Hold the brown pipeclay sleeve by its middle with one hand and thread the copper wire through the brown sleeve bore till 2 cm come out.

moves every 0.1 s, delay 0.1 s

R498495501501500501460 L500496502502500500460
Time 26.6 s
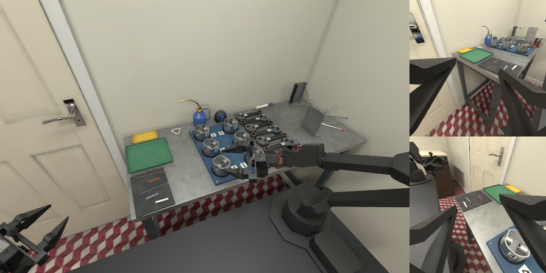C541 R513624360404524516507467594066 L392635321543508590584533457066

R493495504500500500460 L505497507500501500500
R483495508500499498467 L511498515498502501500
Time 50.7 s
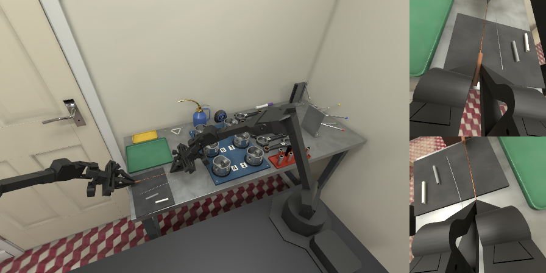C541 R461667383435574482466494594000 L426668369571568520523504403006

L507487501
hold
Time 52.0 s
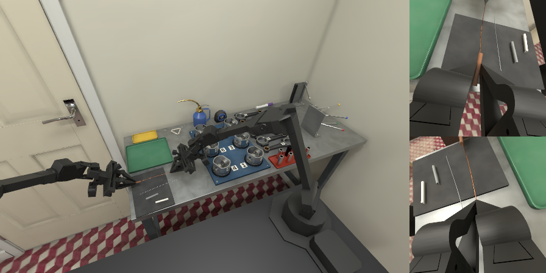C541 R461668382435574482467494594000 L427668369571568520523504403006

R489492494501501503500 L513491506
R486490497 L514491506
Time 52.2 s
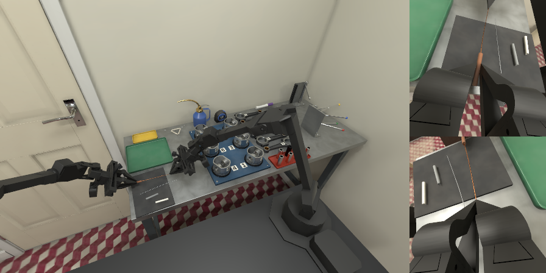C541 R461668381434573483468494595000 L428668369571568521525504403006

R485490498 L514491507
R483489499 L514491507
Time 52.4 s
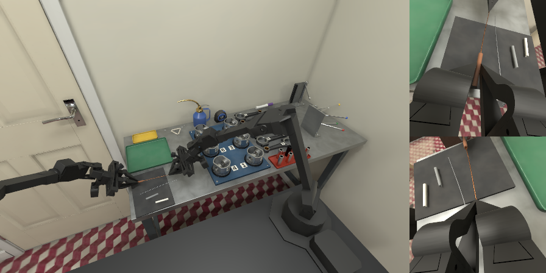C541 R460668380434573483469494595000 L429668370571568521525504403006

R483489499502500502500 L514491507
R483489498 L514491507
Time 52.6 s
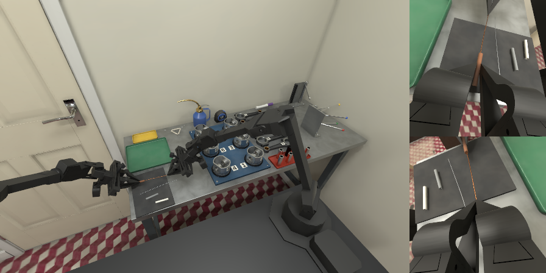C541 R458668379434573483469494595000 L431668370571568521525504403006

R484490498502500501500 L513490507
R484490498 L513490507
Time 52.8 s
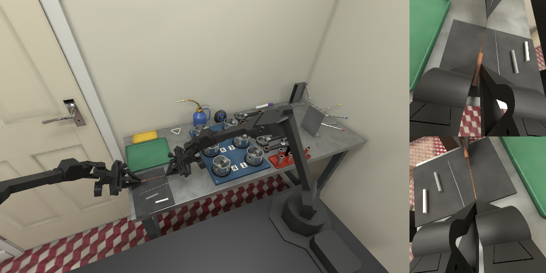C541 R457668379434573483469494595000 L432668370571568521525504403006

R486490499502500501500 L512490506
R488489500502499501500 L510490506
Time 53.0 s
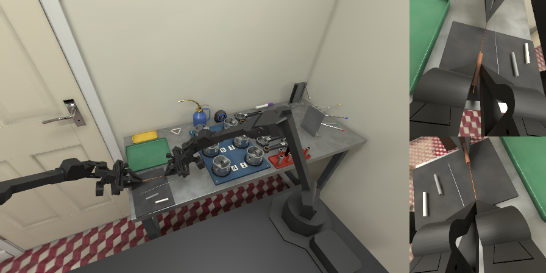C541 R455668379435574484469494595000 L433668371571568521525504403006

R490489500
L507490505
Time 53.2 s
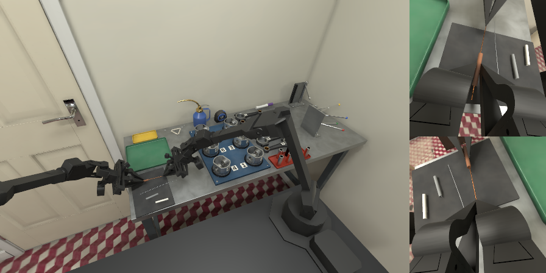C541 R454668378435575484469494595000 L434668371570568521525504403006

R492490500501500502500
hold
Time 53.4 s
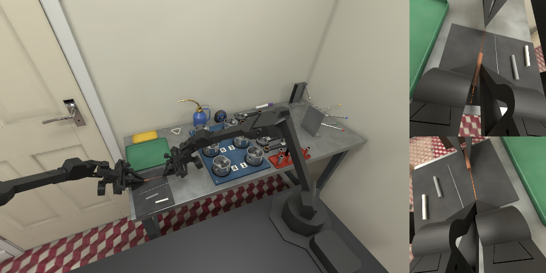C541 R454668378436575484469493595000 L435668371570568521525504403006

hold
L505490504
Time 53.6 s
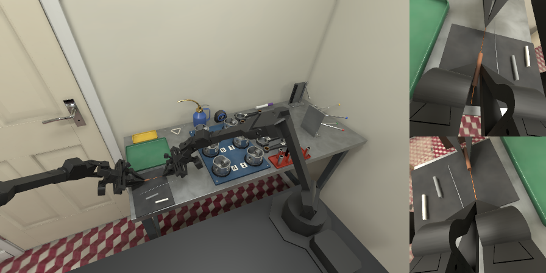C541 R454668378436575484469494595000 L435668371570568521525504403006

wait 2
R496494502 L505492504
R499498504500501502500 L505494505502500500500
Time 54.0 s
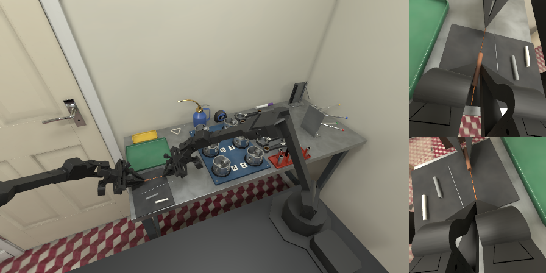C541 R454668378436575484469494595000 L435668371570568521525504403006

R499501504 L505497505
R500504504500501502500 L505498505502500501500
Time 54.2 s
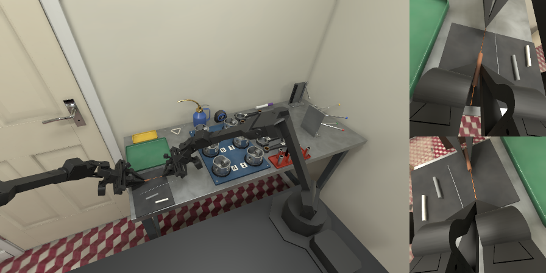C541 R453668378435575484469494595000 L435669371570568521525504403006

R500504504500501503500 L505499504
R500502504 L505498504502500501500
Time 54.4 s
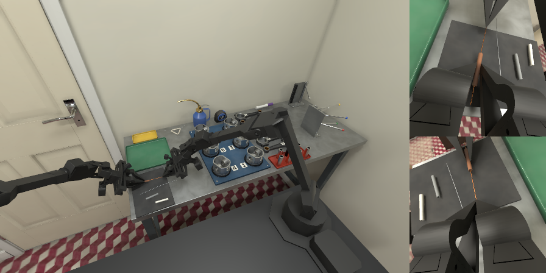C541 R453670378435574484469493595000 L435671372569569521525504403006

R500500504
hold
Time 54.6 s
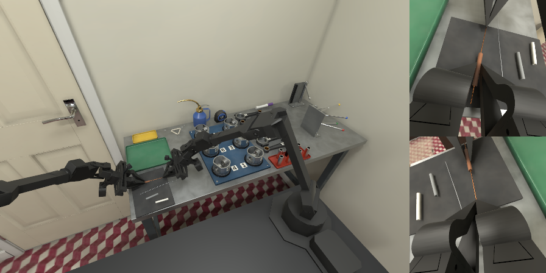C541 R454671378434574483469493595000 L435672371569570521525504403006

L505491505
hold
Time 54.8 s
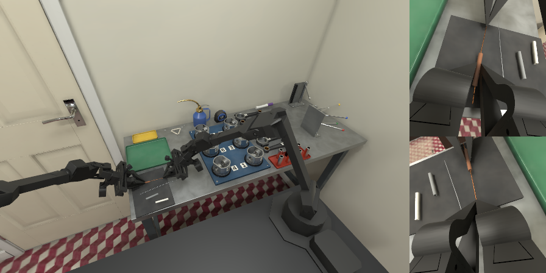C541 R454672378434574483469494595000 L435672371568570521525504403006

R499495504500501501515
hold
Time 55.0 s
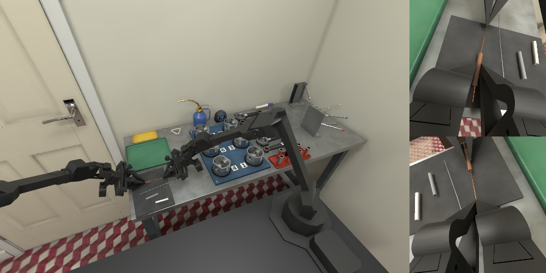C541 R454672378434573483469494595001 L435672372568570521525504403006

hold
hold
